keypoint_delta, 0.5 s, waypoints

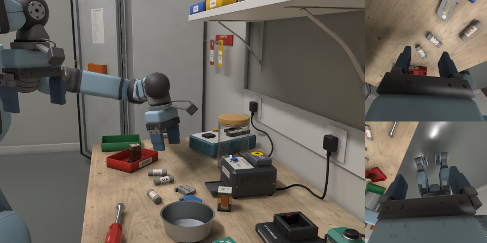R -293 126 690, 0 100 0, -55 0 -84, 94. L -46 305 999, 16 98 -7, -58 4 -81, 62. Camera 425, 0 23 97, 100 0 0

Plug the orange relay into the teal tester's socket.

R500500500 L598525343572487486510493514
